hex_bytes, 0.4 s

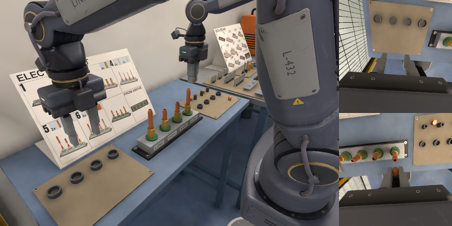R 84 264 704, 0 100 0, 64 0 77, 15. L -187 264 364, 0 100 0, 63 0 77, 42. Base. Camera 448, 0 50 86, 100 0 0

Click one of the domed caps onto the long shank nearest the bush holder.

84D37B66F800800800FFA8007FB8028008008009F1800800800
